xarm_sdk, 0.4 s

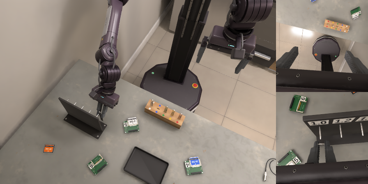R 659 -253 104, 50 -8 -86, -16 -99 0, 12. L 505 122 446, 0 0 -100, 0 -100 0, 110. Base. Camera 968 9 962, -48 -15 -87, -33 94 2
right.set_servo_cartesian([659.5, -252.6, 104.4, 179.8, -30.2, -9.1])
right.set_gripper_position(91)
left.set_servo_cartesian([504.7, 121.7, 446.3, -179.9, 0.1, 0.0])
left.set_gripper_position(850)
base.move(0.0, 0.0, 0.0)

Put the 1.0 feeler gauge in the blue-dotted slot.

right.set_servo_cartesian([618.7, -241.8, 154.2, 179.8, -30.2, -9.1])
right.set_gripper_position(0)
left.set_servo_cartesian([504.4, 121.5, 446.5, -180.0, 0.1, 0.0])
base.move(0.2, 0.2, 0.0)
